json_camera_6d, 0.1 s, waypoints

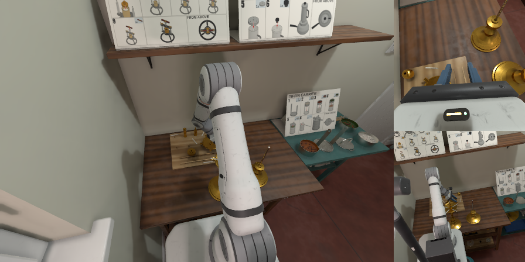R 161 61 890, 65 53 55, 3 70 -71, 39. Base. Camera 823, 0 -71 -71
{"arm": {"position": [0.161, 0.061, 0.890], "rotation": [0.762, -0.476, -0.439, 0.026, 0.700, -0.714], "gripper": 0.039}, "base": [0.000, 0.000, 0.000]}

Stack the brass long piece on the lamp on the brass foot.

{"arm": {"position": [0.061, 0.025, 0.939], "rotation": [0.656, -0.734, -0.176, 0.507, 0.601, -0.618], "gripper": 0.039}, "base": [0.000, 0.000, 0.000]}
